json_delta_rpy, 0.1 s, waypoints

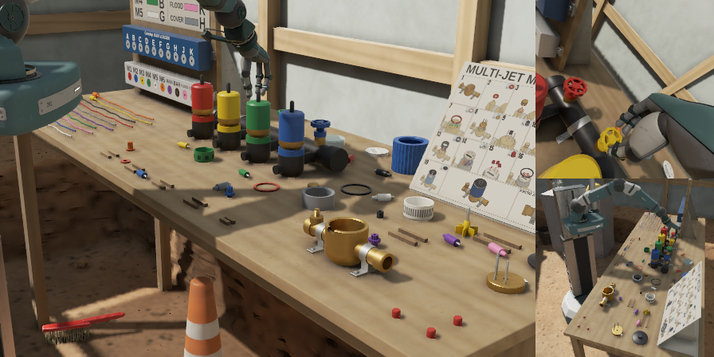R 442 615 143, 0 0 -100, 55 84 0, 30, tips 15 23 126, 26 70 128, 7 67 127. Base. Camera 628 -1164 504, -8 94 -32, 100 9 1

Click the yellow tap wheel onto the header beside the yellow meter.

{"arm": {"position": {"x": -7.6, "y": -8.4, "z": 19.4}, "rotation": {"roll": 0.4, "pitch": -0.3, "yaw": 0.0}, "grip": 0.69, "thumb": {"thumb_x": 0.1, "thumb_y": -17.9, "thumb_z": -1.8}, "index": {"index_x": -1.4, "index_y": 18.2, "index_z": -2.0}, "middle": {"middle_x": -1.6, "middle_y": 20.7, "middle_z": -1.9}}}
